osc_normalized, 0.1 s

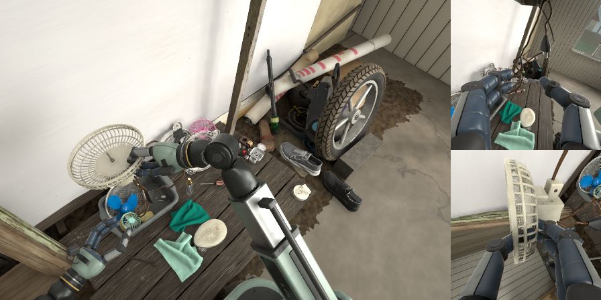R 639 -33 738, 70 55 -46, -36 -28 -89, 0, tips 0 8 138, 12 21 150, -12 19 150. L 610 70 523, 25 -97 -4, -92 -25 30, 43, tips 0 31 146, 12 -29 146, -12 -29 147. Camera 250 83 1340, 36 -43 -82, -68 -72 8

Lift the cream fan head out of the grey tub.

[0.000, 0.000, 0.000, 0.000, 0.000, 0.000, 1.00, 0.000, 0.000, 0.000, 0.000, 0.000, 0.000, 0.000, 0.000, 0.000, -0.013, -0.062, 0.063, 0.002, 0.029, -0.007, 0.51, 0.000, -0.012, 0.000, 0.000, 0.009, 0.000, 0.000, 0.012, 0.000]
